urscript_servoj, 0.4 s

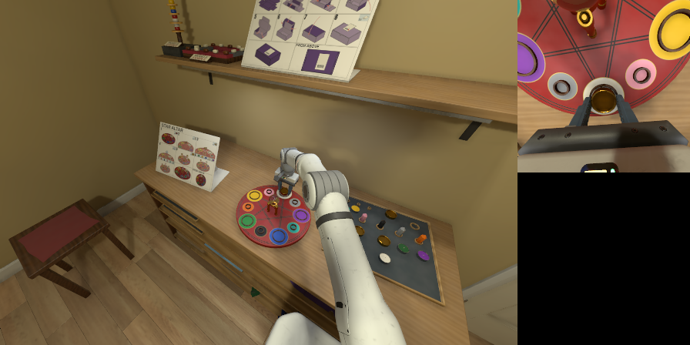R joints -38 66 52 0 62 38, 630 453 41, 1 0 -100, 0 100 0, 45. Torso joints 483. Base. Camera -5 197 743, 63 42 -65, 55 -83 0
servoj([-0.6717, 1.1493, 0.9031, -0.0037, 1.0805, 0.6700])
rq_move(150)
set_torso([0.483])
set_base([0.000, 0.000, 0.0000])

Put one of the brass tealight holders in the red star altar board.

servoj([-0.6716, 1.1574, 0.9000, -0.0036, 1.0750, 0.6699])
rq_move(110)
set_base([0.000, 0.000, 0.0001])
